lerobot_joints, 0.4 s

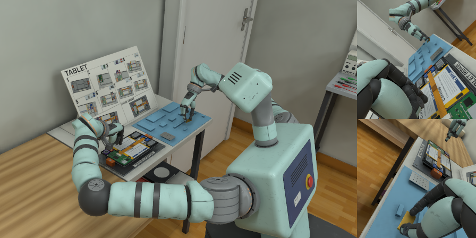R joints 67 69 -25 89 145 -108 -7, 558 -263 36, -18 3 -98, 20 98 0, 8, tips 13 24 105, 13 53 106, 5 37 55. L joints 92 64 -60 87 -67 65 108, 614 101 69, 3 -32 -95, -8 94 -33, 0, tips 18 -37 67, 15 -39 104, 5 -37 62. Torso joints 82. Base. Camera -104 866 814, 46 -73 -52, -81 -58 10
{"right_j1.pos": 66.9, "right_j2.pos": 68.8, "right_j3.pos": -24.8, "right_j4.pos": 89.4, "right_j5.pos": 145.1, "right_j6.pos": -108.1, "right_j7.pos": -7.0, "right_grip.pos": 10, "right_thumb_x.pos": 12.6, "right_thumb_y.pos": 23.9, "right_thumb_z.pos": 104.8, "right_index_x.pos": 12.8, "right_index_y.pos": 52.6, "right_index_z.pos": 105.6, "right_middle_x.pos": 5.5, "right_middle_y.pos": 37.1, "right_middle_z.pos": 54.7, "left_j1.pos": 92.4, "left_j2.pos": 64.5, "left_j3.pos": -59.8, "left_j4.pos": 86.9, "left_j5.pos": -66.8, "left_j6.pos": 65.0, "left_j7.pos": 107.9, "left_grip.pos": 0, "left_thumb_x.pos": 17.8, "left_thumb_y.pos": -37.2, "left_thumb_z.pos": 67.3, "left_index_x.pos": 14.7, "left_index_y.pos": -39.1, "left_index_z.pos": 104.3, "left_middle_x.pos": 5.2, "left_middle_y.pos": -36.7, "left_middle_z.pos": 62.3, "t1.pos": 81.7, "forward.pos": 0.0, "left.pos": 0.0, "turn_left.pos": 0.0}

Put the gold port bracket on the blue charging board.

{"right_j1.pos": 68.1, "right_j2.pos": 68.1, "right_j3.pos": -25.9, "right_j4.pos": 97.6, "right_j5.pos": 130.3, "right_j6.pos": -93.8, "right_j7.pos": 9.6, "right_grip.pos": 0, "right_thumb_x.pos": 12.9, "right_thumb_y.pos": 32.4, "right_thumb_z.pos": 102.8, "right_index_x.pos": 13.9, "right_index_y.pos": 46.7, "right_index_z.pos": 103.6, "right_middle_x.pos": 5.5, "right_middle_y.pos": 37.1, "right_middle_z.pos": 55.7, "left_j1.pos": 92.3, "left_j2.pos": 65.7, "left_j3.pos": -59.5, "left_j4.pos": 86.8, "left_j5.pos": -66.3, "left_j6.pos": 66.5, "left_j7.pos": 106.7, "left_grip.pos": 0, "left_thumb_x.pos": 17.8, "left_thumb_y.pos": -37.3, "left_thumb_z.pos": 67.4, "left_index_x.pos": 14.5, "left_index_y.pos": -39.8, "left_index_z.pos": 105.3, "left_middle_x.pos": 5.1, "left_middle_y.pos": -36.1, "left_middle_z.pos": 62.5, "t1.pos": 81.6, "forward.pos": 0.0, "left.pos": 0.0, "turn_left.pos": 0.0}
